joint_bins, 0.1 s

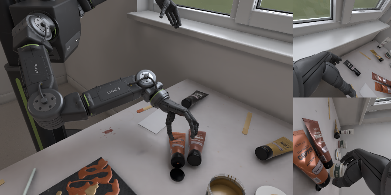R joints 35 55 -38 101 1 -76 25, 584 -451 88, 12 -71 -69, 98 -5 22, 49, tips 12 8 105, 18 70 105, 3 70 105, -10 71 102, -23 72 91. L joints 114 31 -93 97 89 -67 122, 556 -8 320, 5 -73 -68, -79 -44 42, 81, tips 13 10 103, 18 -89 104, 3 -89 105, -11 -90 102, -24 -88 86. Torso joints 603. Camera 496 -939 536, -3 84 -54, 100 4 1

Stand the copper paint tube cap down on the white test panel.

126 129 128 128 128 130 130 154 128 128 128 128 128 128 128 128 128 128 128 128 128 128 128 128 128 128 128 128 128 128 255 128 128 128 128 128 128 128 128 128 128 128 128 128 128 128 128
